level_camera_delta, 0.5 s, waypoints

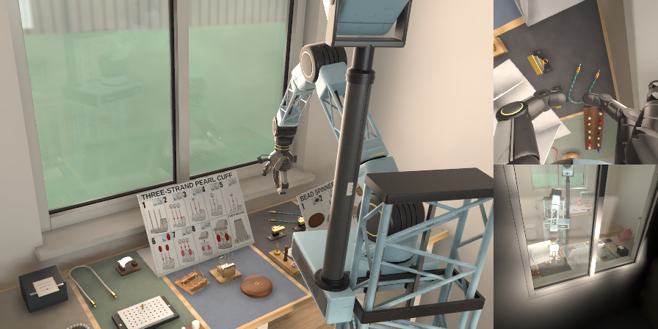R 171 889 1780, -1 100 1, -21 -2 98, 26, tips 0 -28 158, 30 125 157, 0 21 160, -30 125 157. Camera 1054, 2 40 92, 100 -4 0

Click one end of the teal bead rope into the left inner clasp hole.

R497534505500539500495t500504499i500500500m500499499r500500500
